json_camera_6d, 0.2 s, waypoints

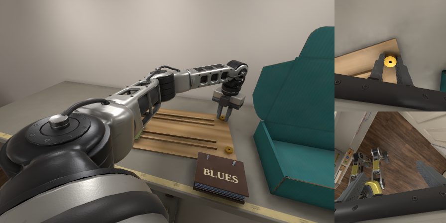R 350 182 -163, 0 83 56, 55 47 -70, 110. L 245 25 616, 0 83 56, 73 39 -56, 25. Base. Head 57 34. Camera 389, 0 -83 -56
{"right": {"position": [0.350, 0.182, -0.163], "rotation": [0.838, -0.305, 0.452, 0.545, 0.468, -0.695], "gripper": 0.110}, "left": {"position": [0.245, 0.025, 0.616], "rotation": [0.684, -0.407, 0.606, 0.730, 0.385, -0.565], "gripper": 0.025}, "base": [0.000, 0.000, 0.000], "head": [0.994, 0.595]}

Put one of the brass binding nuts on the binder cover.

{"right": {"position": [0.350, 0.182, -0.163], "rotation": [0.838, -0.305, 0.452, 0.545, 0.468, -0.695], "gripper": 0.110}, "left": {"position": [0.244, 0.000, 0.596], "rotation": [0.677, -0.410, 0.611, 0.736, 0.382, -0.560], "gripper": 0.021}, "base": [0.000, 0.000, 0.000], "head": [0.994, 0.595]}
